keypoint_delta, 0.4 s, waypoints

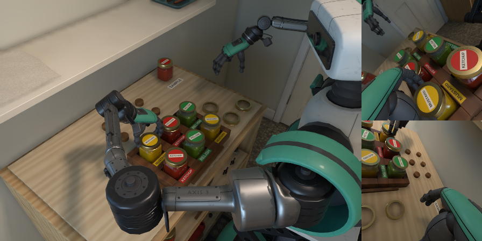R 224 624 960, 0 100 -1, -99 -1 -15, 90, tips 14 -6 124, 24 99 125, 7 100 125, -10 40 66, -21 39 60. L -81 688 633, 0 100 1, -76 1 -64, 66, tips 19 -7 125, 22 -89 125, 5 -86 125, -10 -43 56, -22 -42 51. Base. Camera 812, 3 69 72, 100 -4 0

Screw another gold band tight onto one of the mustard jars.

R517526497500500524501500477t501495500i500505500m500505500r500500499l500500500 L502498498494499499504500501t502502500i500498500m500498500r499500499l501501501
